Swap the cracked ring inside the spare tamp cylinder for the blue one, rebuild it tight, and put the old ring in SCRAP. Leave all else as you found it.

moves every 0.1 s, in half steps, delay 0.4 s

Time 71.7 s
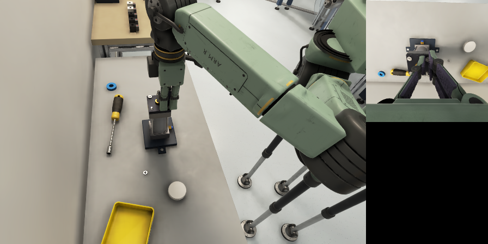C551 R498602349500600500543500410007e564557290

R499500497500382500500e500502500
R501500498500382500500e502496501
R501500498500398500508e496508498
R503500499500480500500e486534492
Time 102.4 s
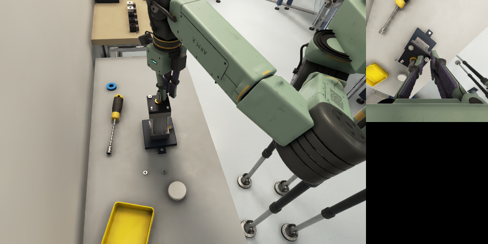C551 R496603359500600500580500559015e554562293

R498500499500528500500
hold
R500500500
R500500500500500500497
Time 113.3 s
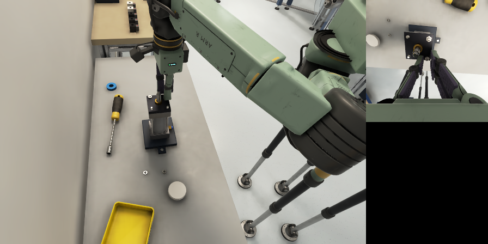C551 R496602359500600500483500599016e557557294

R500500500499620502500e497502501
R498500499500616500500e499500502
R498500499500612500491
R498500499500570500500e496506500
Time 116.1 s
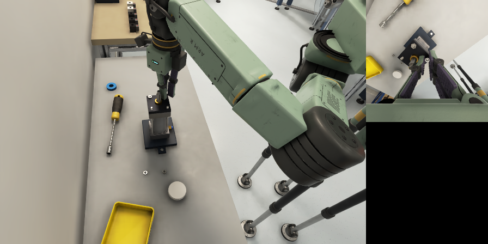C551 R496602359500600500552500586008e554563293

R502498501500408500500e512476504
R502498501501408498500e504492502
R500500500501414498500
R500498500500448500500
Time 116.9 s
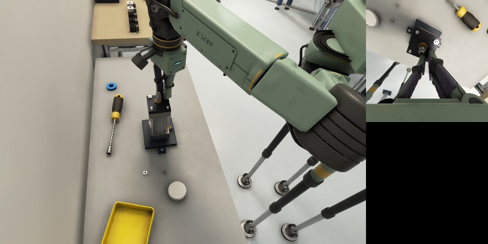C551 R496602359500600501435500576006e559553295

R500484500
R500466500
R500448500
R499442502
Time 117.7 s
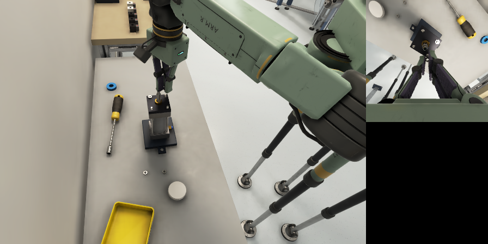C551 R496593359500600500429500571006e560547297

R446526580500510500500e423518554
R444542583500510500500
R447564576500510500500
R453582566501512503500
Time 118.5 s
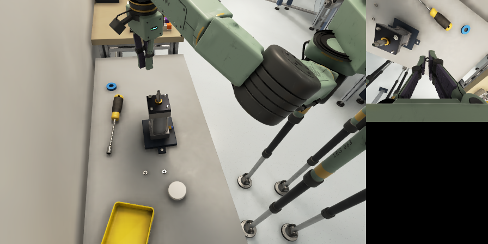C551 R479599383501600500440501580006e534555315

R493600510502512501500
R497582505502510501500
R499558502502506501500
R500538500501502503509
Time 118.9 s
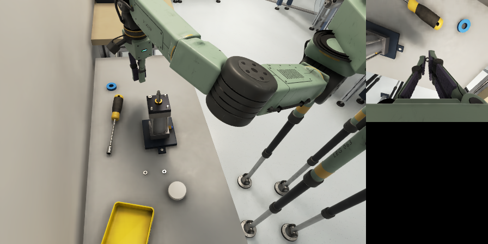C551 R474622390501600499447501585006e527566319

R500516500
R500504500500500500500
hold
hold
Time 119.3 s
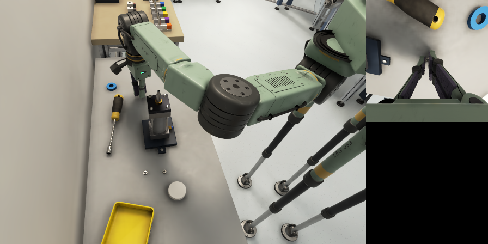C551 R473638392500600500453500588006e525573318

hold
R501476498500502500500e500498500
R501450498500504500500e506482497
R503422495500506500500e509464500
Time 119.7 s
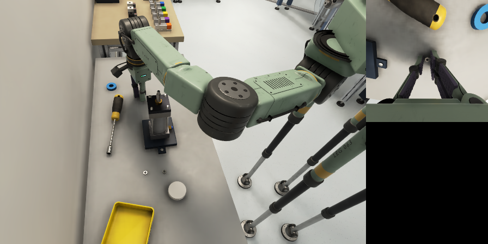C551 R473640392500600500453500588016e525573318

R502400492500510500500e513454500
R504390484500512500500e517452498
R507386474500512500500e521450495
R514390462500512500500e527454487
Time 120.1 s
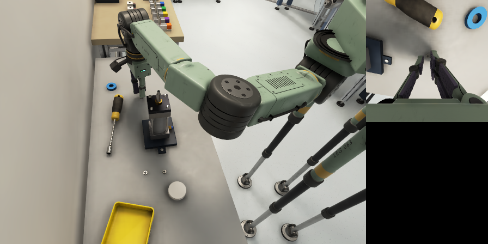C551 R473629391500600500455500590016e526569318

R518398450498512499500
R523412433498512499500
R528426419501512498500
R532450408501512498500
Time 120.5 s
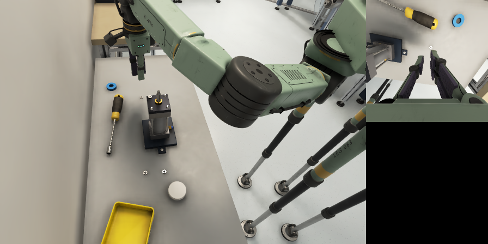C551 R474608387499600501463499593016e530561317

R533472406498512499500
R527494426498512499500
R519510449498510499500
R508532473499508497500
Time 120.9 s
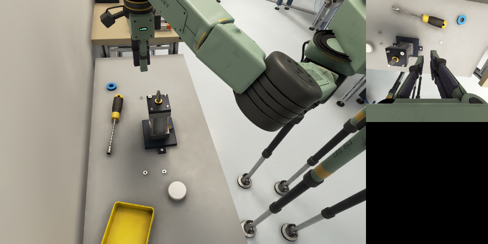C551 R481589369499600501472499596016e542553307

R504548488
R501558498500502500500
R500556500
R500542500
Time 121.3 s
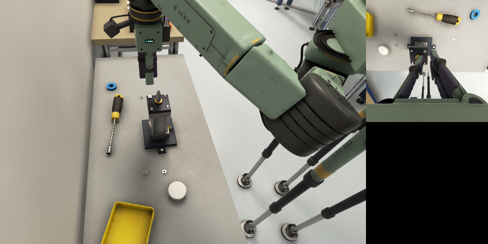C551 R485590357500600500480500598016e549556299

R500526500
R500512500
hold
hold
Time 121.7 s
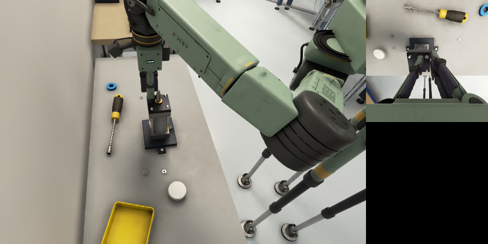C551 R485602357500600500481500598016e550561297

R499502497500500500491
R499502497500494500500
R499502497500458500500e503496499
R502500501500420500500
R502500501501402498500
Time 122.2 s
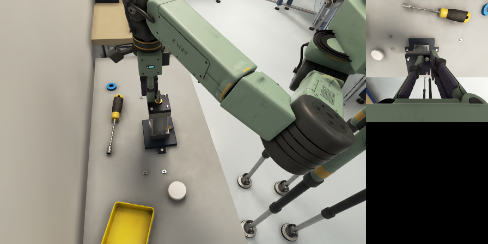C551 R485603357500600500481500598015e550562296

R502500501501402498500
R502500501498400499497
R501500503498400499500e503490504
R501500503500400500500e499498502
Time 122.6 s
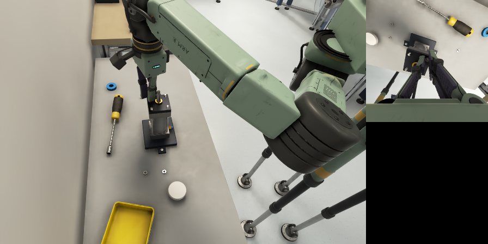C551 R485603357500600501436499577007e551558297

R501500503501400498500
R499500502501400498500e508476507
R499500502500414500508e498504499
R497500501500492500500
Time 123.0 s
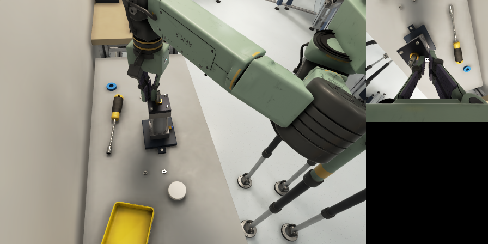C551 R485603357500600500401500512007e553554298

R497500501500574500500
R498500499500610500500
R500500500500618500500e484544491
R500502500500618500500
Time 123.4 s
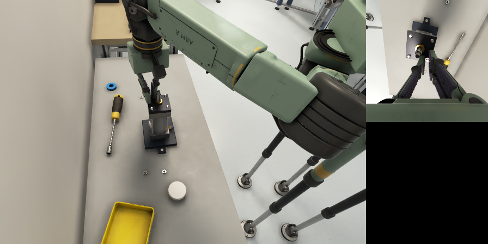C551 R485603357500600500406500467013e552554298

R500502500500618500500e493520496
R501502498500616500500e501504498
R501500498499618502500e502496501
R500500500499616502500e503498499
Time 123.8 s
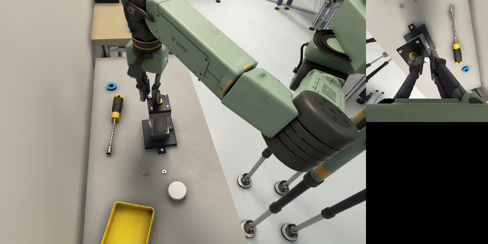C551 R485603357500600500413500550015e549562297

R501502498500608500492
R501502498500570500500
R499500497500518500500
R501500498500456500500
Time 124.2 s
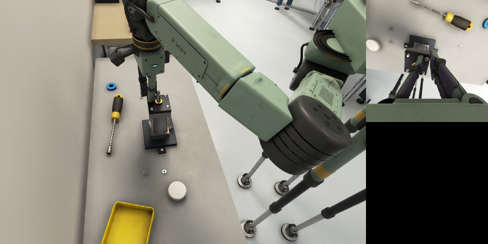C551 R485603357500600500483500598015e549562296

R503500499501406498500
R502500501501384498500
R502500501501380498497
R504500502500378500500
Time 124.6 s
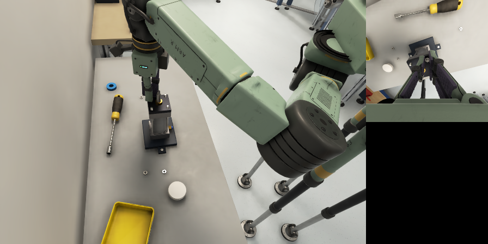C551 R485603357500600500500500600007e549563296

R501500503498382499500e504482505
R501500503499382497500e501492503
R501500503501384498500e497502501
R501500503500380500500e502496501
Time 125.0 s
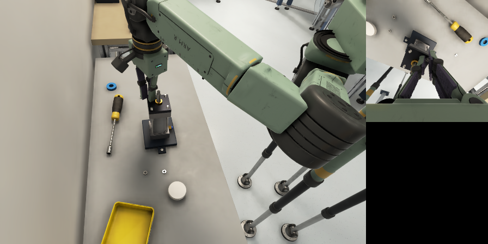C551 R485603357500600500423499563007e553555297

R499500502500396500509
R497500501500482500500
R497500501500568500500
R498500499500610500500
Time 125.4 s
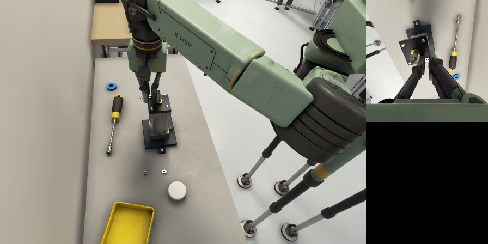C551 R485603357500600500402500479006e553554298

R501500498500616500500
R500500500499620502500e483544493
R500502500499616502500
R500502500500618500500e496512498
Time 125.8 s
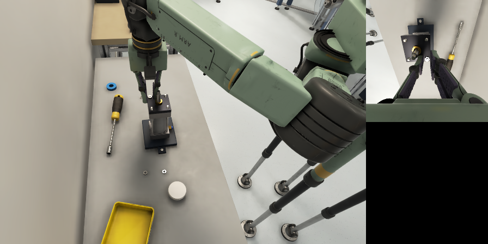C551 R485603357500600500400500506016e551556297

R501500498500618500500
R501500498500618500500e504492500
R501502498500612500491
R499500497499568502500
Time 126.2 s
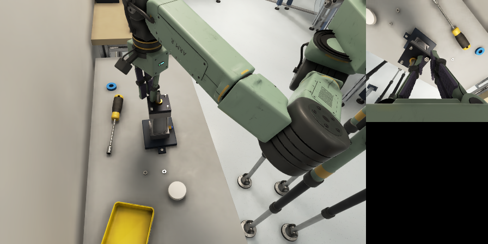C551 R485603357500600500442500582016e549563296

R498500499500518500500
R501500498500456500500
R503500499500406500500
R502500501500384500500
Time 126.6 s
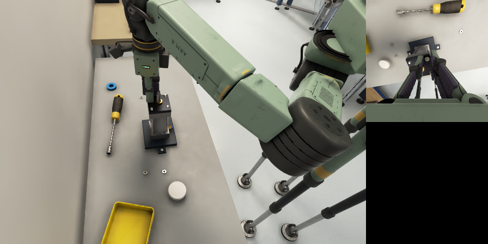C551 R485603357500600500512500599011e549564296

R502500501501382498500
R502500501501382498500e510468507
R501500503501380498500e504484505
R501500503500380500500e501494503
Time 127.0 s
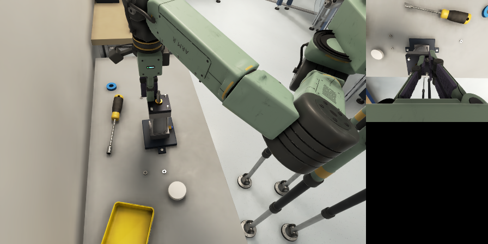C551 R485603357499600500457500591007e551558297

R501500503500380500500e499498502
R499500502501382498500
R499500502501400498508
R497500501500480500500e498496504
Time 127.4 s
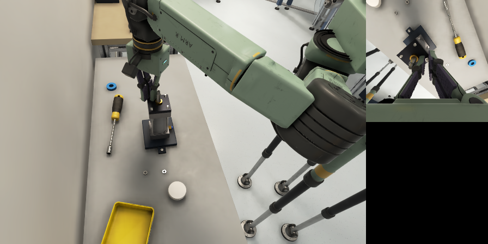C551 R485603357500600500406500535007e553554297

R497500501500570500500
R498500499500610500500
R500500500499618502500
R500500500499616502500
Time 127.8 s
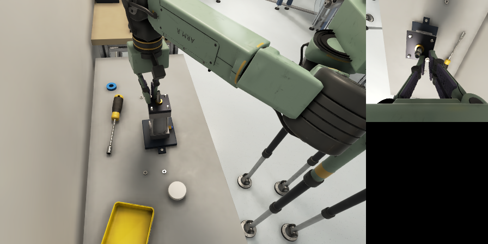C551 R485603357500600500406500467014e554551299

R502500501500618500500e482542495
R501500498500616500500e488528498
R501502498500618500500e498506499
R501500498499616502500e502494501
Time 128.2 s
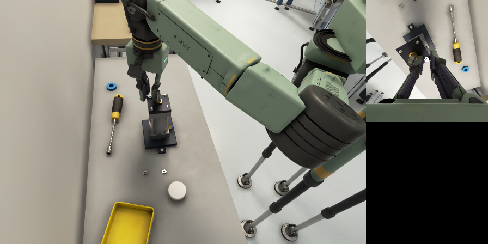C551 R485603357500600500413500549015e550559297

R501500498499608502492e504492500
R499500497500568500500
R499500497500528500500
hold
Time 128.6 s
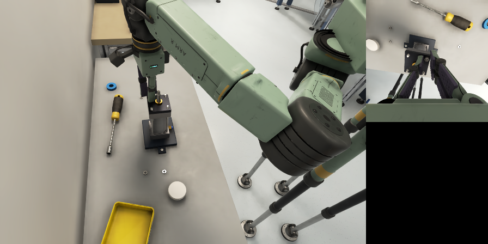C551 R485603357500600500483500599015e549562296

hold
hold
R503500499500500500497
hold
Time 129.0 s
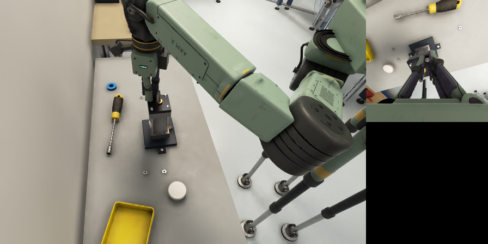C551 R485603357500600500515500599008e549562296

hold
R502500501499450497500
R502500501499400497500
R502500501500382500500
R502500501500382500500
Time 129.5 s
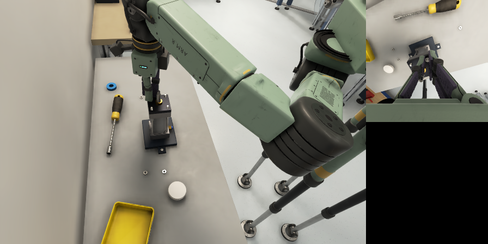C551 R485603357499600500515500599007e550562296

R502500501501380498500e505486503
R501500503501382498500e501494503
R501500503500384500500e497502501
R501500503500380500500
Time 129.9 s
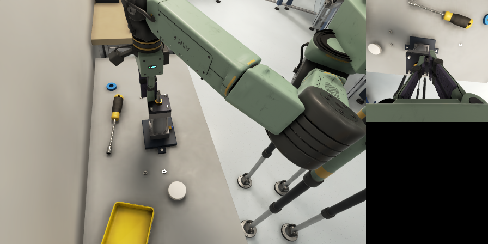C551 R485603357500600500458500591006e552557297

R499500502501382498500e507476508
R499500502501400498509e498498504
R497500501500482500500
R497500501500568500500e481538494
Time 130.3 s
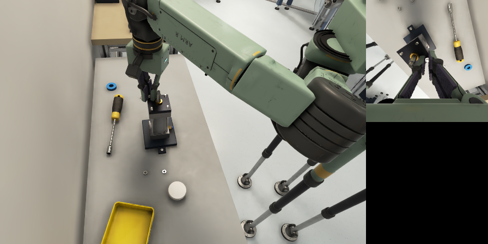C551 R485603357500600500403500524006e553554297

R497500501500610500500
R500500500500618500500
R502500501499618502500
R502500501499616502500e496512498
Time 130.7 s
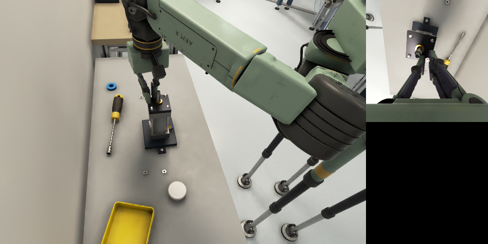C551 R485603357500600500406500466011e553553298

R501500498500618500500
R501500498500618500500e500500500
R500502500500618500500e503496499
R501500498499608502491
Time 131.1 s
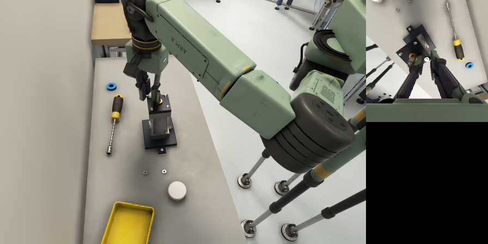C551 R485603357500600500419500558016e549562297

R499500497500572500500e499508497
R499500497500520500500
R501500498500456500500e513474500
R503500499500406500500
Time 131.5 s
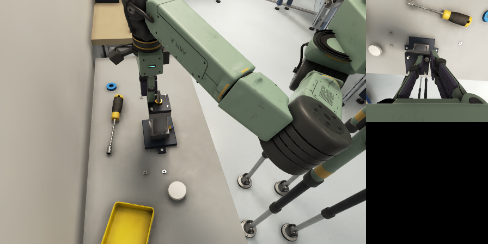C551 R485603357500600500482500598016e549562296

R502500501500382500500
R502498501501380498500
R501498503501382498500e510470507
R501498503498382499500e497500501
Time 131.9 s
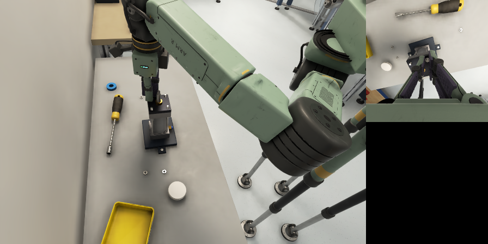C551 R485603357500600500501500600007e550561296

R501498503500382500500e499500502
R501498503500382500500e499500502
R499498502501382498500e501494503
R499498502501396498508
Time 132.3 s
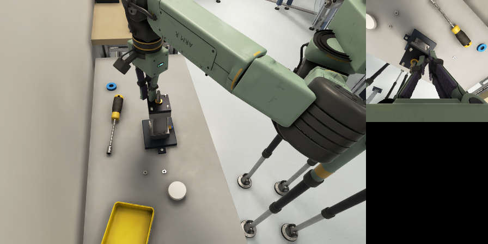C551 R485603357500600500423500564007e553553298

R497498501500478500500
R497500501500570500500
R498502499500610500500e483544489
R500500500500618500500
